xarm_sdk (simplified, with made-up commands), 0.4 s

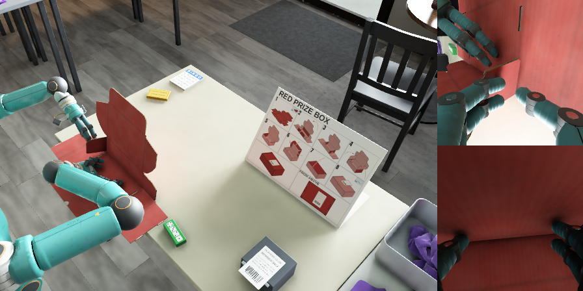R 520 6 822, 73 10 -68, -7 100 7, 99, tips 0 -59 146, 12 57 147, -12 58 147. L 548 163 851, -1 -78 -63, 1 63 -78, 12, tips 0 15 145, 12 -14 147, -12 -14 146. Base. Camera 164 -921 1913, 48 50 -72, 73 -68 2
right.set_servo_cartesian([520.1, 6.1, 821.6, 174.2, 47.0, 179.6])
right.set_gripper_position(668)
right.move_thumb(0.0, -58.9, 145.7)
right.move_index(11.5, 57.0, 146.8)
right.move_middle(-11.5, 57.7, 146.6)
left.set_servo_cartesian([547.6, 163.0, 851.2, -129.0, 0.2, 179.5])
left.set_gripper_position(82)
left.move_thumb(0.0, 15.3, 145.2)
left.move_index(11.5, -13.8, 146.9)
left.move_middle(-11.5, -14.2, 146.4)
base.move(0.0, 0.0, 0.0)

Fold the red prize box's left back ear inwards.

right.set_servo_cartesian([519.7, 6.1, 809.1, 173.0, 45.5, 178.7])
right.set_gripper_position(569)
right.move_thumb(0.0, -49.7, 147.3)
right.move_index(11.5, 50.4, 148.0)
right.move_middle(-11.5, 57.4, 146.7)
left.set_servo_cartesian([541.9, 101.2, 852.4, -128.5, 0.3, 188.3])
left.set_gripper_position(88)
left.move_thumb(0.0, 15.7, 145.2)
left.move_index(11.5, -14.5, 147.0)
left.move_middle(-11.5, -14.5, 146.5)
